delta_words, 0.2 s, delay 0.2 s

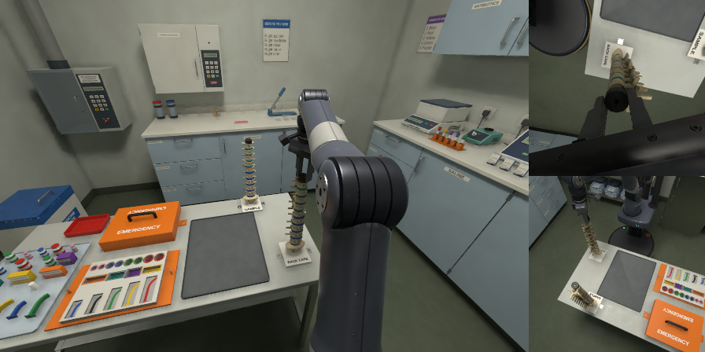R 128 344 555, -1 100 0, -67 0 74, 30. Base. Head -12 32. Camera 740, 0 53 85, 100 0 0

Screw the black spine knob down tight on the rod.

R right 0 cw 51 close 9 B500500500
